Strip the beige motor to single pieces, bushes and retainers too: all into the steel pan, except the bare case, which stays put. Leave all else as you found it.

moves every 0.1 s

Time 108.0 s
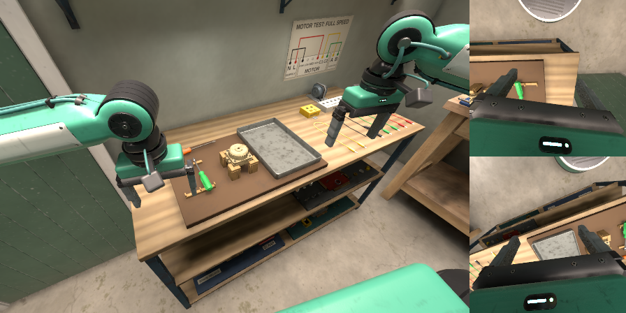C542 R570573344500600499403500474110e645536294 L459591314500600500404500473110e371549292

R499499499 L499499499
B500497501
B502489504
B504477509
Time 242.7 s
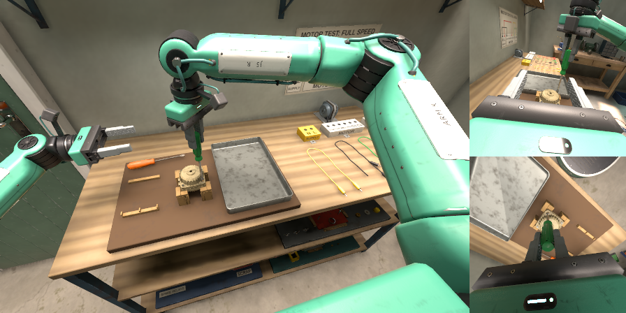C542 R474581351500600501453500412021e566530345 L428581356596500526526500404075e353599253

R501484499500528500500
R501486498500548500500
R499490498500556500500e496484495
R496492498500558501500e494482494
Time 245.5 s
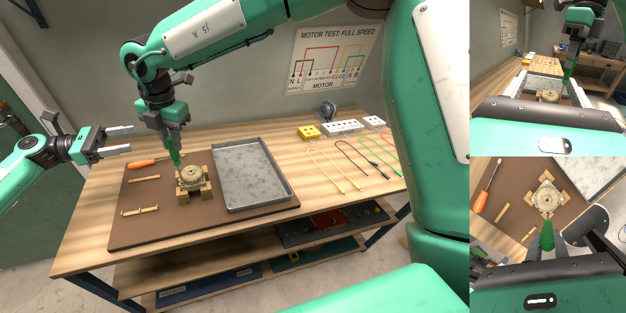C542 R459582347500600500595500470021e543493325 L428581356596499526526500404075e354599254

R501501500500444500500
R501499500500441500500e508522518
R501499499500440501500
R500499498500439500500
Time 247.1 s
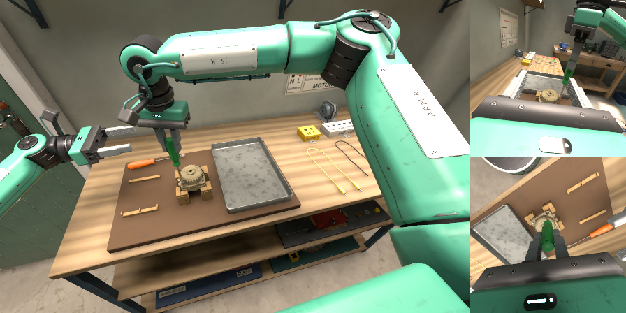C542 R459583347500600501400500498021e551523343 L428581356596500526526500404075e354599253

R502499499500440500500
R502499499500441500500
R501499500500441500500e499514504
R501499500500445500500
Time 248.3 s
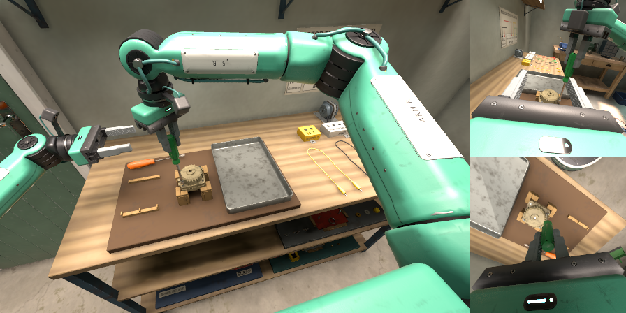C542 R459580347500600501436501424021e551527344 L428581356596500526526500404075e354599253

R501495498500558501500e499486495
R501498499499559501500e498487495
R500499500499559501500
R500499500500559500500
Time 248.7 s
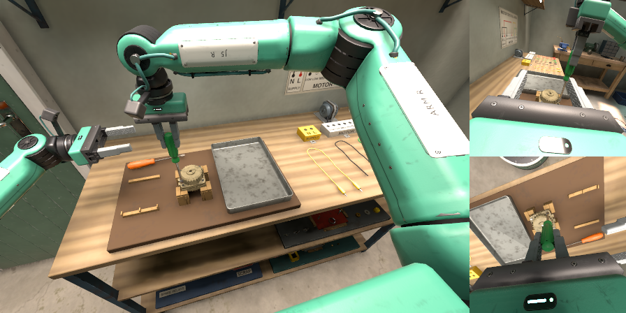C542 R459579347500600500400500500021e551521342 L428581356596500526526500404075e354599253

R501499499500559500500
R501499499500559500500e497485493
R501499499500559500500
R500498500500559501500
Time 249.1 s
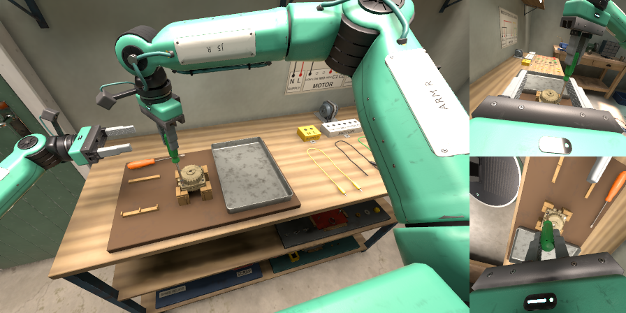C542 R458579347501600500435501576021e550514339 L428581356596500526526500404075e353599253

R501499500500559501500e497485492
R502499500500558500500
R502498500500558500500
R501499500500559500500
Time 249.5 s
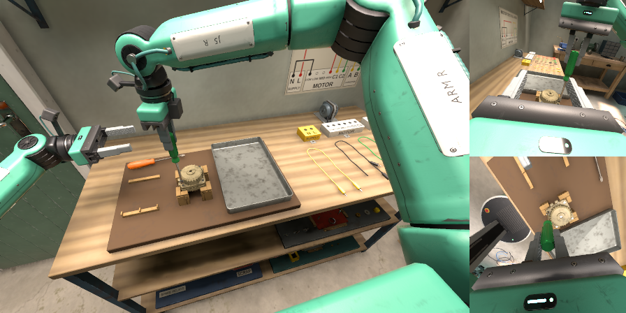C542 R458579347501600499516501599021e549508335 L428581356596500526526500404075e354599253

R502499500500559500500e494483489
R502499500500559501500
R502498500501559501500
R502499499500558500500e490481485
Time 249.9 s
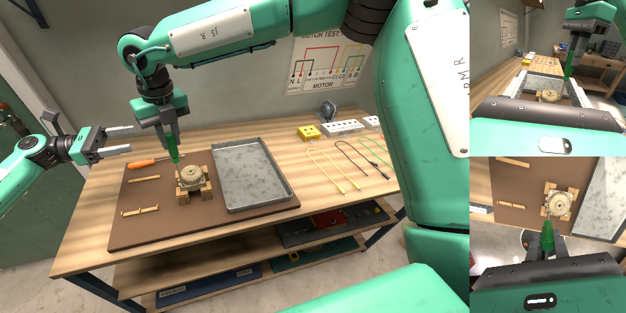C542 R459579347500600500586500551021e547500330 L428581356596500526526500404075e354599253

R502499499500558500500
R502499500500559500500
R503499499500559500500
R503498499500559501500
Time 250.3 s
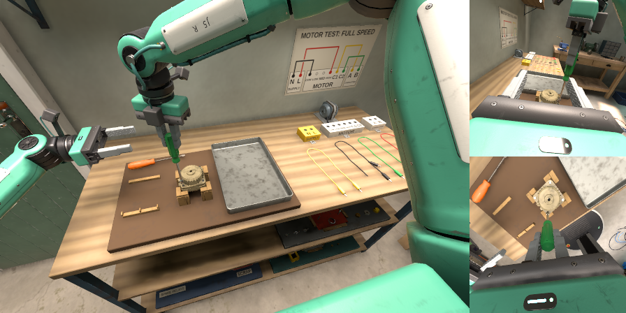C542 R459580347500600500594500467021e543491322 L428581356596500526526500404075e354599253

R502498499500555501500e491490488
R502498499500534500500
R502499500500512500500
R501499500500502500500
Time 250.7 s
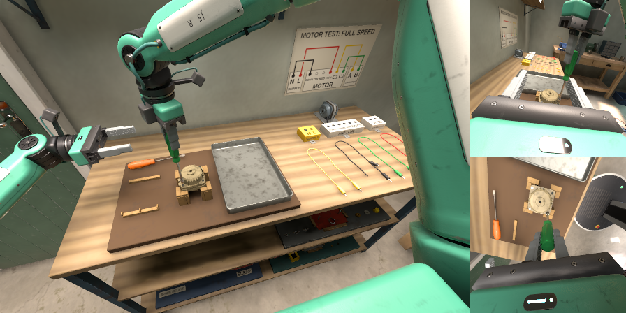C542 R459579347500600500565500424021e541488318 L428581356596500526526500404075e354599253

hold
R501500498500504500500
R502506498500522500500
R502510497500534501500
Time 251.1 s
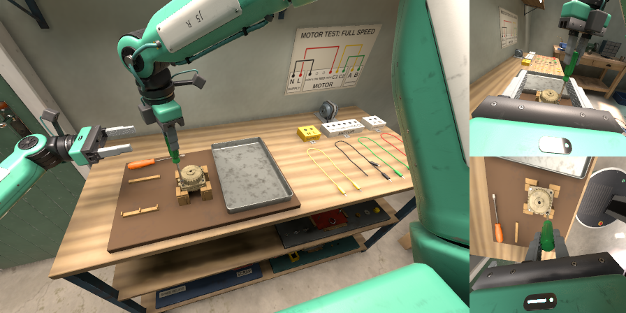C542 R459581347500600500554500416021e539487317 L428581356596500526526500404075e354599253

R501508498500506500500
R501502499500466500500
R501500500500445500500
R501500500499441500500
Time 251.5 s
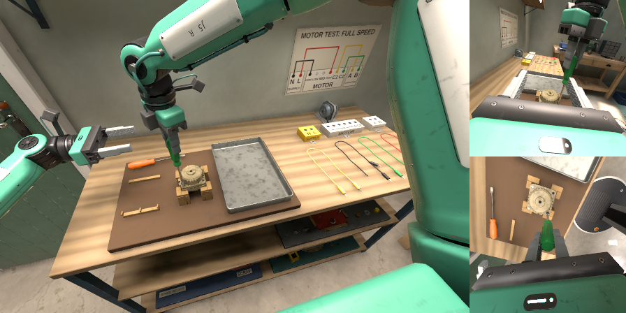C542 R459583347500600500576500435021e541490321 L428581356596500526526500404075e354599253

R500499499500442500500
R500499498500442500500
R500499498500442500500
R500499499500442500500
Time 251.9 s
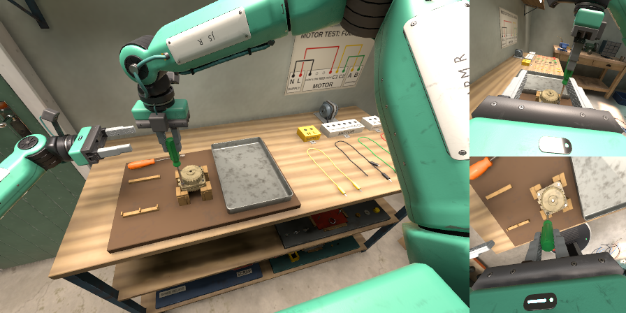C542 R459583347500600500599500516021e546500330 L428581356596500526526500404075e354599253

R500499499499441500500e505521515
R501499498499442500500
R501499498500442500500
R501499497500441500500
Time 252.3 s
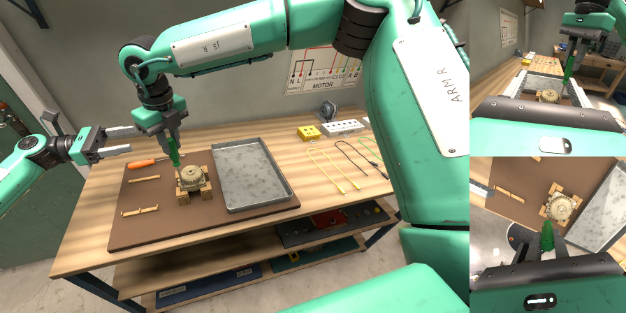C542 R458583347501600501552499585021e548508335 L428581356596500526526500404075e354599253

R501499498499441500500e503519511
R501499498499442500500
R501499498499442500500
R501499497499442500500e502518508
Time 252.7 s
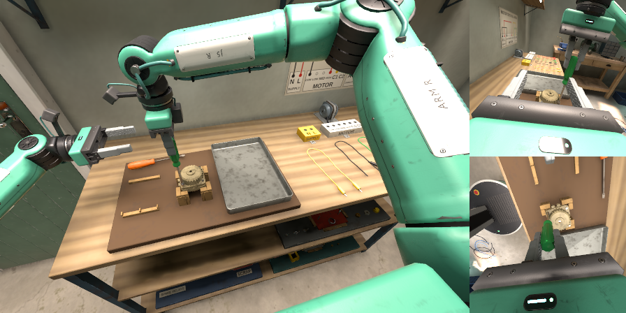C542 R458583347501600501469499595021e550515340 L428581356596500526526500404075e354599253

R502499498499442500500
R502499498499441500500
R502499498499441500500e501516507
R502499498499442500500
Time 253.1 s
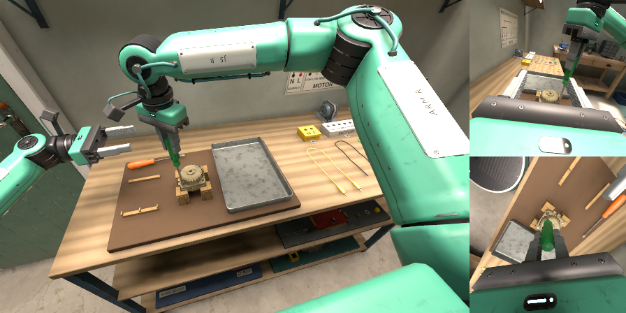C542 R459583346500600501407500538021e551521342 L428581356596500526526500404075e353598253

R502499498499442500500
R502499498499442500500
R502499499499441499500e499514505
R502499499499441500500
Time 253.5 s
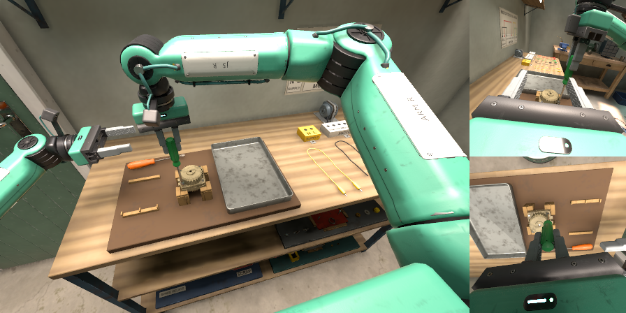C542 R459583346500600502411501454021e552527344 L428581356596500526526500404075e353599253

R502499499499442500500
R502498499499450500500e499510503
R501492499499489500500
R501487498499531500500
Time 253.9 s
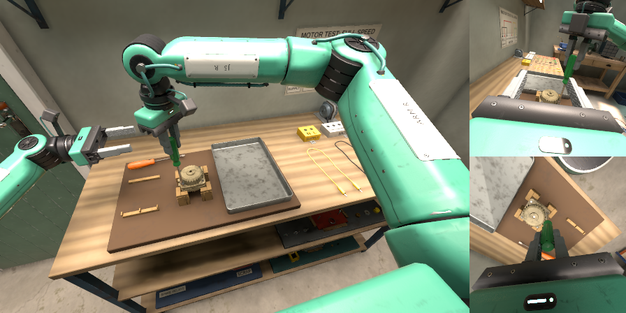C542 R459582347499600500451500413021e552530345 L428581356596500526526500404075e354599253

R500489497500552500500
R501495498500556500500e497487495
R501499499500557500500e498487495
R500499500500557501500
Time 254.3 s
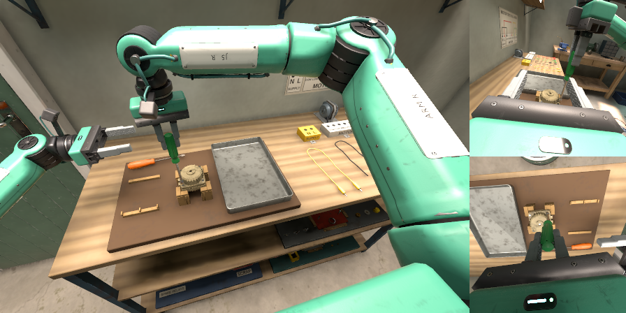C542 R459579346501600501403501475021e551524343 L428581356596500526526500404075e354599253

R500499499500556501500
R501499499500556501500e498488495
R501498499500557500500
R501498500500557500500
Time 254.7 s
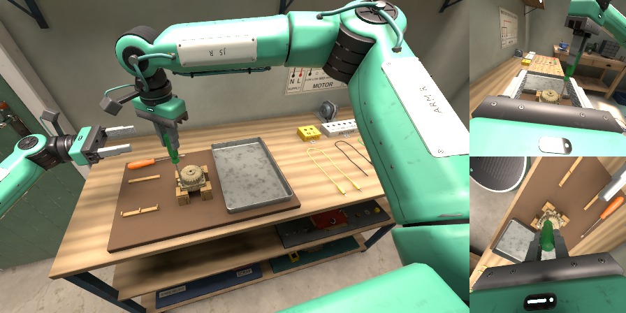C542 R458579346501600500416500555021e551518341 L428581356596500526526500404075e354599253

R501499500500557501500e497486493
R501499500500556501500
R501499500500556501500
R501499500500557500500e495485492
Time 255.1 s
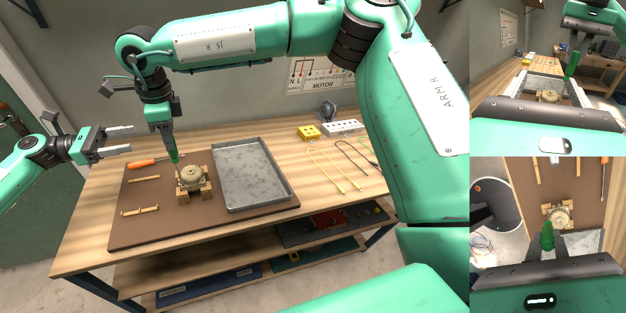C542 R458579347500600500484500599021e550512338 L428581356596500526526500404075e354599253

R502499500500557500500
R502499500500556500500
R502499500500556501500e495484489
R502498500500557501500
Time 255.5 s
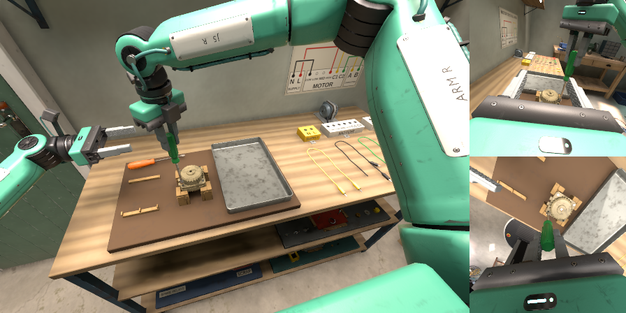C542 R458579347500600499563500578021e548504333 L428581356596500526526500404075e354599253

R502498499500557500500
R502499499500553500500
R502499500500533500500
R502499500500512500500
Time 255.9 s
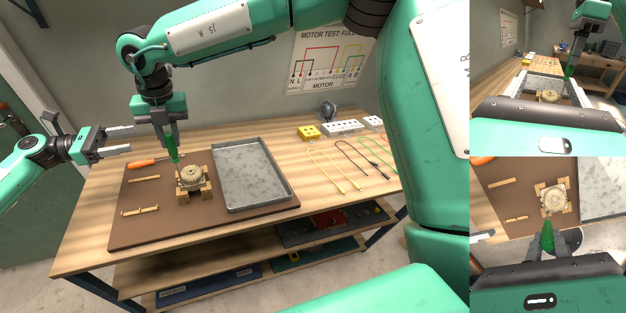C542 R459579347500600499598500519021e547498329 L428581356596499526526500404075e354599253

hold
hold
R501505499500518501500e494496496
R501510500500529501500
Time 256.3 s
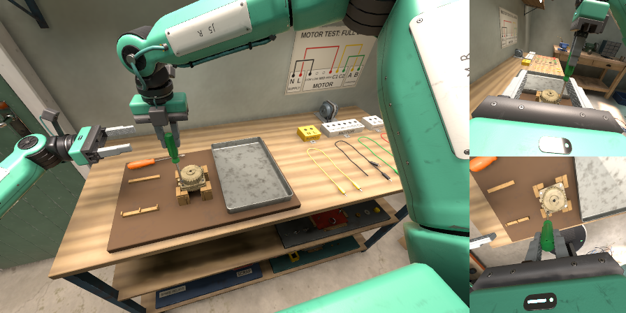C542 R459580347500600499600500507021e546497328 L428581356596500526526500404075e353599253

R501507500500502500500
R501502500500466500500
R501501500500448500500
R501501499500444500500e505520515
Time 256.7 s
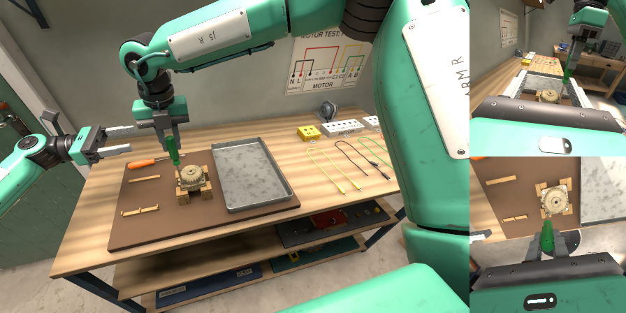C542 R458582347501600499593500536021e546501331 L428581356596500526526500404075e354599253

R501501498500444500500
R501499498500444500500
R501499498500444500500
R501499499499445500500e503518511
